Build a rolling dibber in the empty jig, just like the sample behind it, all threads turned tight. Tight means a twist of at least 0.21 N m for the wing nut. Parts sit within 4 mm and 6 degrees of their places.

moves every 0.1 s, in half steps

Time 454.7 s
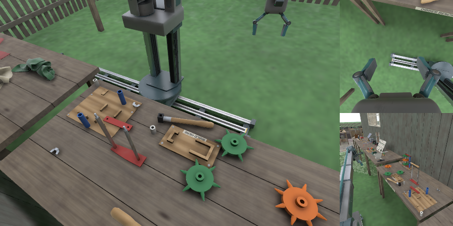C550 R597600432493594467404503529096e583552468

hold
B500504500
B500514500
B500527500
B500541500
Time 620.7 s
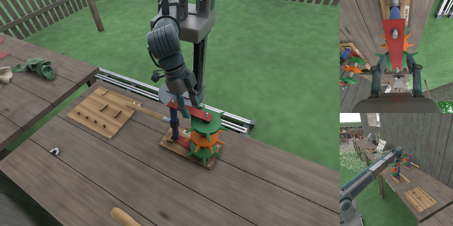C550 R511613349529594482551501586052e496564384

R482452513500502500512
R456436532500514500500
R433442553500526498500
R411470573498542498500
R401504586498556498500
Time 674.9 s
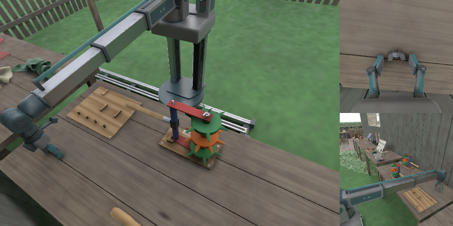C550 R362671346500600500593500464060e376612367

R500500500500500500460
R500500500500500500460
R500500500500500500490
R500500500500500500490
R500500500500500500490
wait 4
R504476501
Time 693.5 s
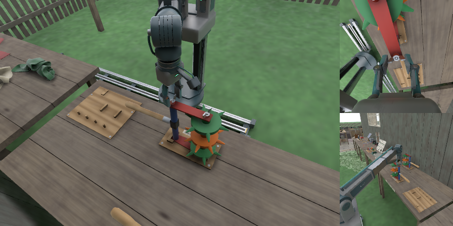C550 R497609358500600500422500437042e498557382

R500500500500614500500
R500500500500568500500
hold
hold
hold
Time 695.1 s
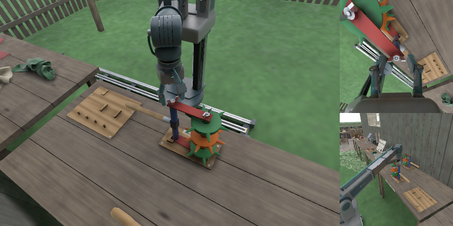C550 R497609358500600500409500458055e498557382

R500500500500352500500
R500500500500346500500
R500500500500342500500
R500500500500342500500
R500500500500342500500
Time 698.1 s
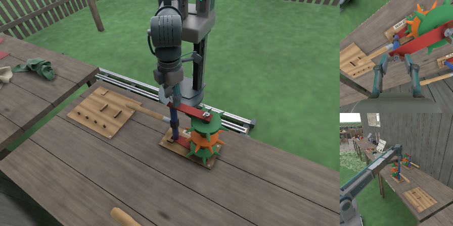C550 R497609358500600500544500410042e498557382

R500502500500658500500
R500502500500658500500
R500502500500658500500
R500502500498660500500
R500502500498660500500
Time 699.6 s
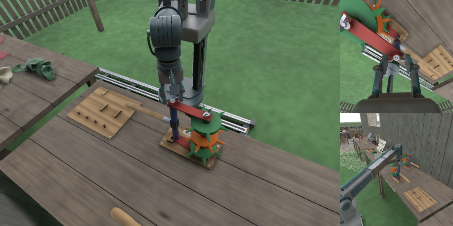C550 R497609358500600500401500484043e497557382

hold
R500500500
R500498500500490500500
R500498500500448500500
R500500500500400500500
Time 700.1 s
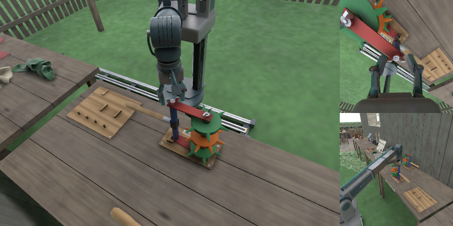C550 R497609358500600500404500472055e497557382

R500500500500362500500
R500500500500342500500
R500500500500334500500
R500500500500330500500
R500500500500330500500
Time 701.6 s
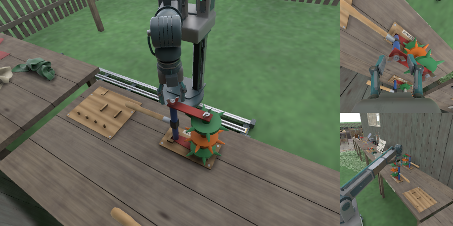C550 R497609358500600500599500515055e497557382

hold
hold
hold
hold
R500500500500508500500
R500500500500550500490
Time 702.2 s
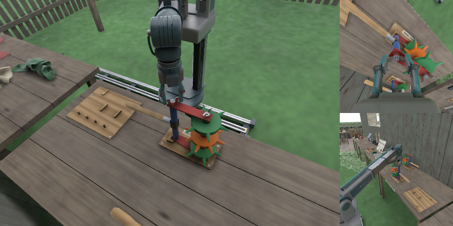C550 R497609358500600500599500517042e497557382

R500500500500598500500
R500500500500638500500
R500500500500658500500
R500502500500666500500
R500502500500670500500
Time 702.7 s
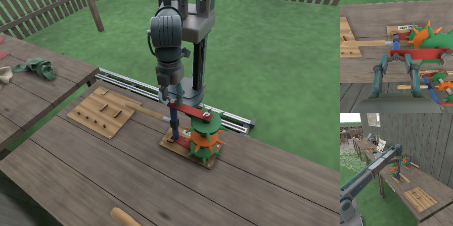C550 R497609358500600500580500440042e497557382

R500502500500670500500
R500502500500670500500
R500502500500670500500
R502502500500672500500
R502502500500672500500
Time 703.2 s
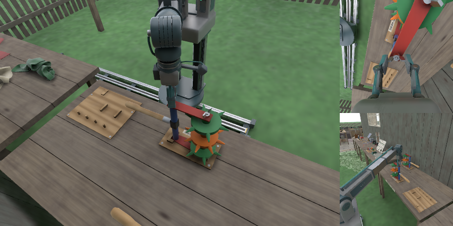C550 R497609358500600500481500402042e497558382

R502502500500672500500
R502502500500670500500
R500502498500662500500
R500502498500620500500
R500500498500572500500
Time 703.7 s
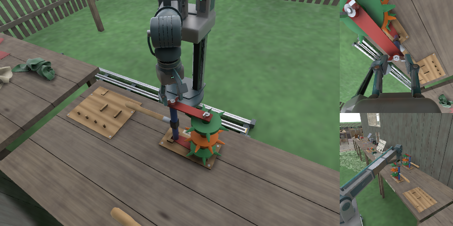C550 R497609358500600500405500469042e497558382

hold
hold
hold
hold
R500500500498500500513
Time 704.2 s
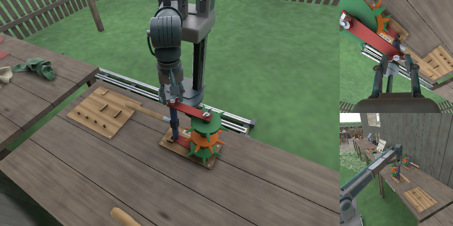C550 R497609358500600501402500483042e497558382

hold
R500500500
hold
R500500500500492500500
R500502500500454500500
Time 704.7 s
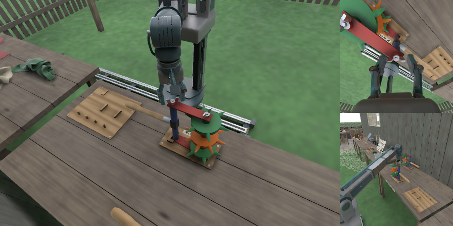C550 R497609358500600500402500482055e497558383

R500500500500410500500
R500500500500372500500
R500500500500354500500
R500500500500346500500
R500500500500342500500
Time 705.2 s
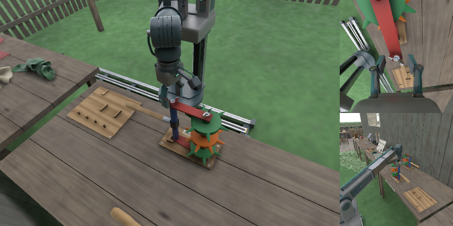C550 R497609358500600500440500420055e497558383

R500500500500342500500
R500500500500342500500
R500500500500342500500
R500500500500342500500
R500500500500342500500
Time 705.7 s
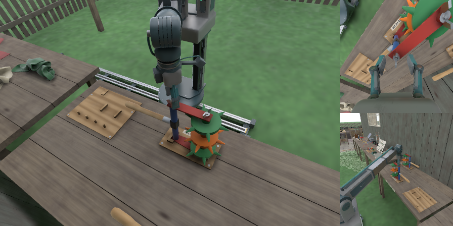C550 R497609358500600500539500408055e497558382

R500500500500342500500
R500500500500342500500
R500500500500342500500
R500500500500342500500
R500500500500348500500
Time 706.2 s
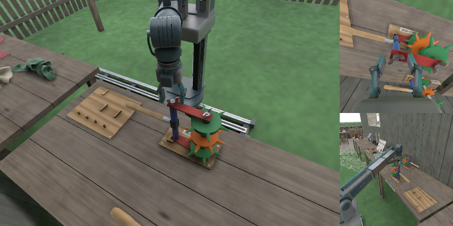C550 R497609358500600500599500486055e497558382

R500500500500388500500
R500500500500432500481
hold
hold
hold
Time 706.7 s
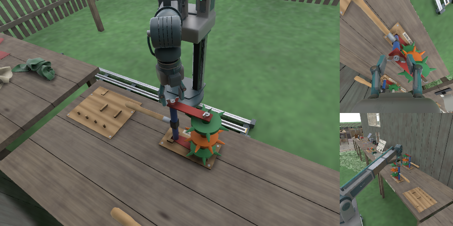C550 R497609358500600500593500535047e497558382

hold
hold
R500500500498508500500
R500502500498546500500
R500502500500592500490
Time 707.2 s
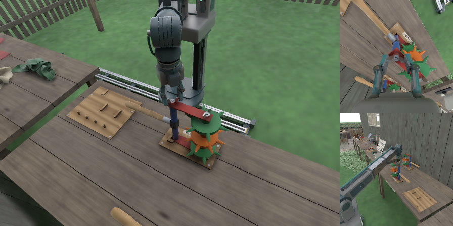C550 R497609358500600500595500531042e497558382

R500502500500628500500
R500502500500648500500
R500502500500654500500
R500502500500658500500
R500502500500658500500
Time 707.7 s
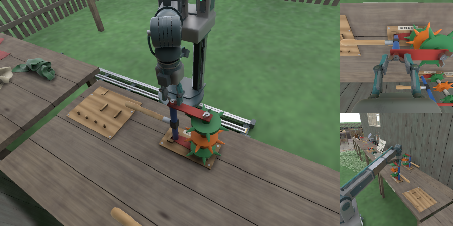C550 R497609358500600500583500444042e497558383

R500502500500658500500
R500502500500658500500
R500502500500658500500
R500502500500658500500
R500502500500658500500
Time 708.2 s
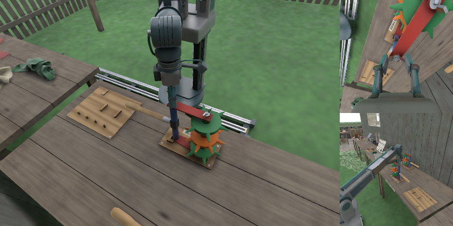C550 R497609358500600500493500400042e497558383

R500502500500658500500
R500502500500660500500
R500502500500660500500
R500502500500652500500
R500502500500612500500
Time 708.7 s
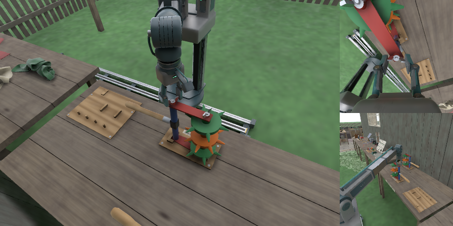C550 R497609358500600500411500455042e498558382

R500502500500566500500
hold
hold
hold
hold
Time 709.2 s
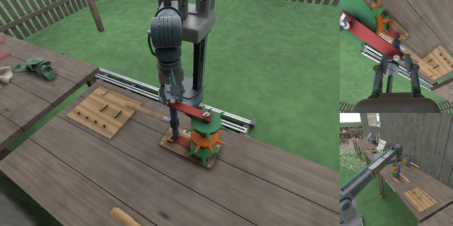C550 R497609358500600500401500483042e498558382

R500502498500500500513
hold
hold
hold
hold
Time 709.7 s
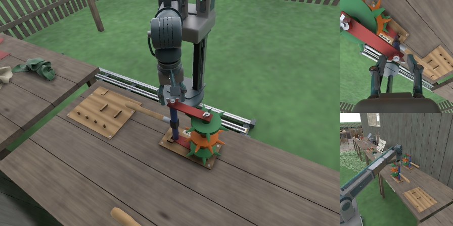C550 R497610358500600500401500483055e497558382

hold
R500498500500492500500
R500500500500454500500
R500500502500408500500
R500500500500370500500
R500500500500350500500
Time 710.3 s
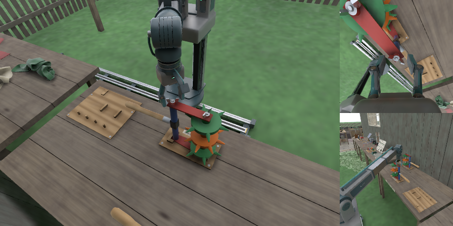C550 R497610358500600500414500450055e498558382

R500500500500344500500
R500500500500342500500
R500500500500340500500
R500500500500340500500
R500500500500340500500
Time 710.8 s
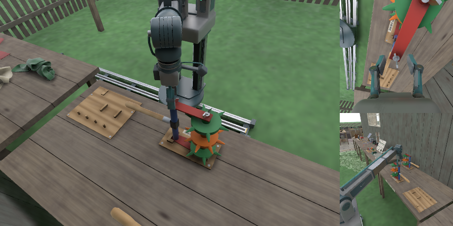C550 R497610358500600500500500400055e498558383

R500500500500340500500
R500500500500340500500
R500500500500340500500
R500500500500340500500
R500500500500340500500
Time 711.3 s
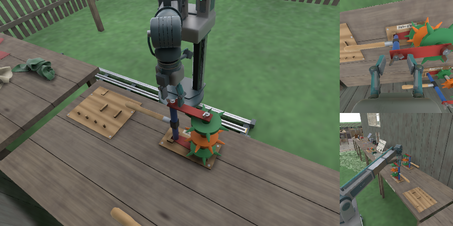C550 R497610358500600500587500450055e497558383

R500500500500340500500
R500500500500340500500
R500500500500340502500
R500500500500340502500
R500500500500340502500
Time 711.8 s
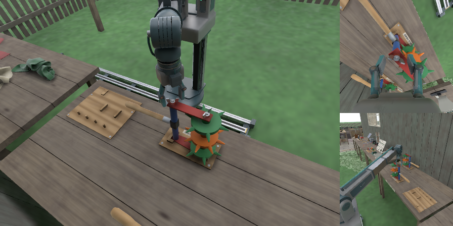C550 R497610358500600500586500551055e497558382

R500500500500340500500
R500500500500340500500
R500500500500340500500
R500500500500340500500
R500500500500340500500
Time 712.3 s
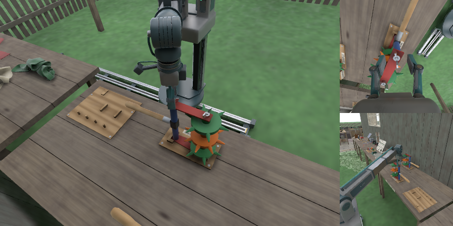C550 R497610358500600500499500600055e497558382

R500500500500340500500
R500500500500340500500
R500500500500340500500
R500500500500348500500
R500500500500386500500
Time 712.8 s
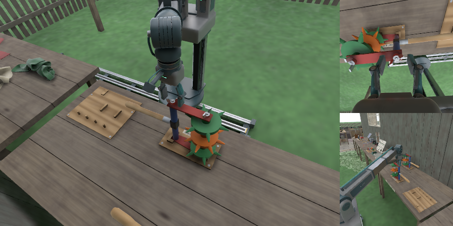C550 R497610358500600500413500549055e497558382

R500500500500432500481
hold
hold
hold
hold
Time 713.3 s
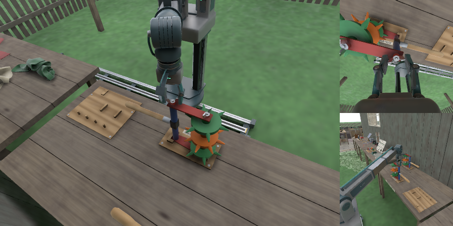C550 R497610358500600500402500521042e497558382

hold
hold
R500500500500500500490
hold
hold
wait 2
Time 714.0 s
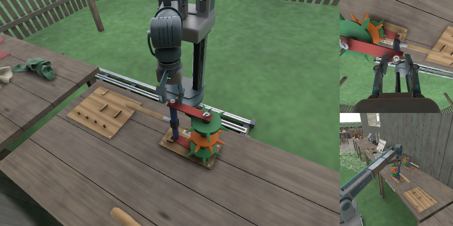C550 R497610358500600500402500521041e497558382

R500500500500548500500
R500500500500596500500
R500500500500638500500
R500500500500656500500
R500500500500662500500
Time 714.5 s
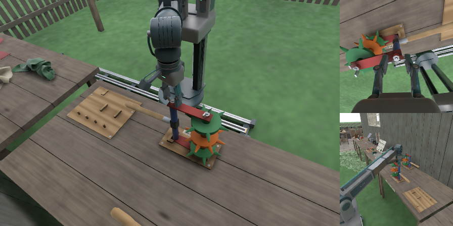C550 R497610358500600500437500578041e497558382

R500500500500664500500
R500500500500666500500
R500500500500666500500
R502500500500666500500
R502500500500666500500
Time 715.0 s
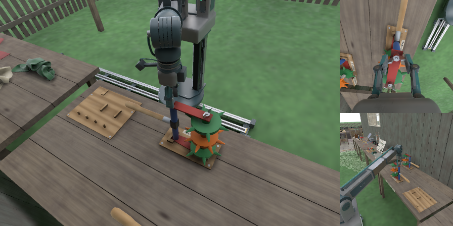C550 R497610358500600500540500592041e497558382

R502500500500666500500
R500500500500666500500
R500500498500666500500
R500500498500666500500
R500500498500666500500
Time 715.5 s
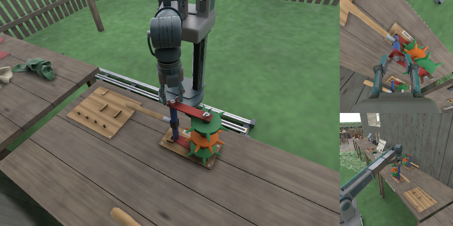C550 R497610358500600500600500507041e497558382

R500500498500666500500
R500500500500666500500
R500500500500666500500
R500500500500666500500
R500500500500666500500
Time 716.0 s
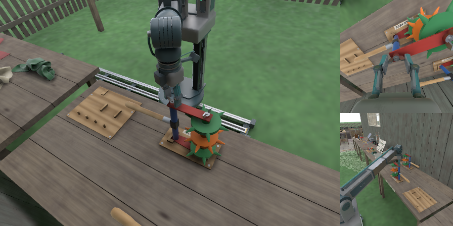C550 R497610358500600500552500415041e497558382

R500500500500666500500
R500500500500666500500
R500500500500666500500
R500500500500658500500
R500500500500618500500
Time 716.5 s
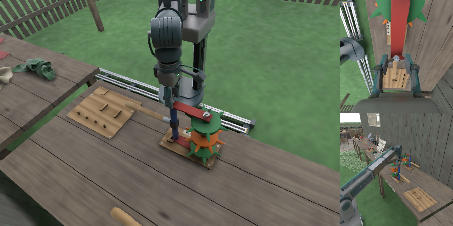C550 R497610358500600500450500413041e497558382

R500500500500570500500
hold
hold
R500500500500504500500
hold
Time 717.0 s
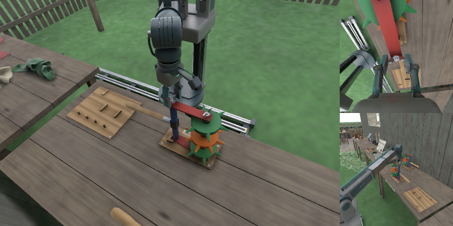C550 R497610358500600500433500426041e497558382

hold
R500500500500500500513
hold
hold
hold
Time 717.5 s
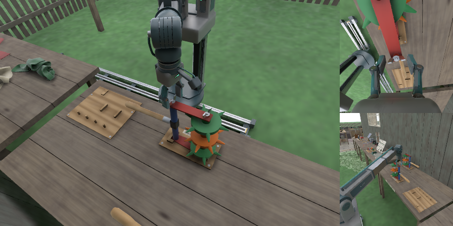C550 R497610358500600500433500426055e497558382

R500500500500492500500
R500500500500452500500
R500500500500404500500
R500500500500364500500
R500500500500344500500
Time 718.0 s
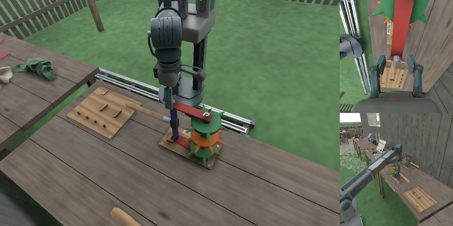C550 R497610358500600500474500403055e497558382

R500500500500336500500
R500500500500334500500
R500500500500332500500
R500500500500332500500
R500500500500332500500
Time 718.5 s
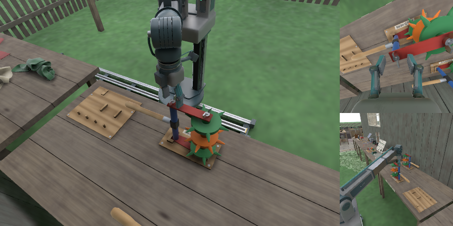C550 R497610358500600500574500433055e497558382

R500500500500332500500
R500500500500334500500
R500500500500334500500
R500500500500334500500
R500500500500332500500
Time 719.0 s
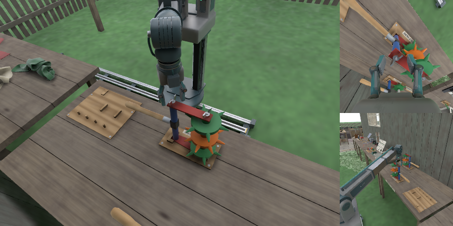C550 R497610358500600500594500535055e497558382

R500500500500332500500
R500500500500340500500
R500500500500382500500
R500500500500428500478
hold
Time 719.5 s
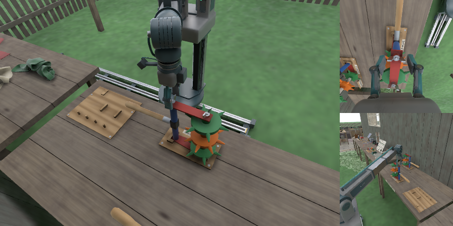C550 R497610358500600500537500593054e497558382

hold
hold
hold
hold
R500500500500508500500
R500500500500542500500
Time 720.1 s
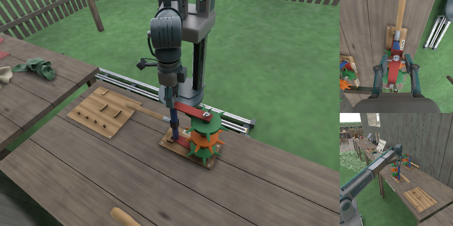C550 R497610358500600500535500594042e497558382

R500502500500578500500
R500502500500596500500
R500500500500594500500
R500500500500588500500
R500500500500578500500
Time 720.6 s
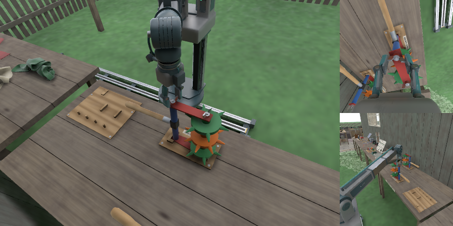C550 R497610358500600500577500563042e497558382

R500500500500558500500
hold
hold
hold
hold
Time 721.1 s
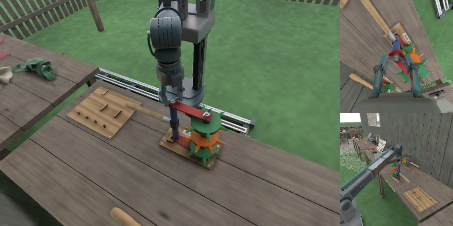C550 R497610358500600500590500543042e497558382

hold
R500500500500502500513
hold
hold
hold
hold
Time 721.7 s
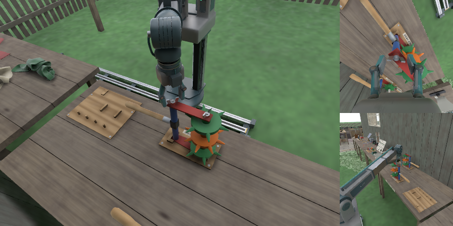C550 R497610358500600500591500542055e497558382

hold
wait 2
R500482500
R499464504500500500540
R499440524500500500540
R501428550500500500540
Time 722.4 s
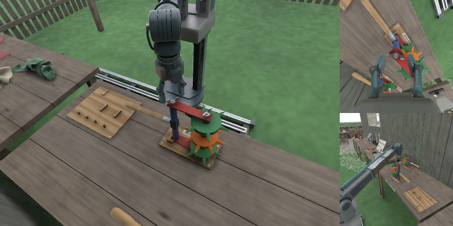C550 R497604359500600500591500542057e497554383

R502422574500500500540
R502424587500500500535
R503438580
R501452564
R502470542
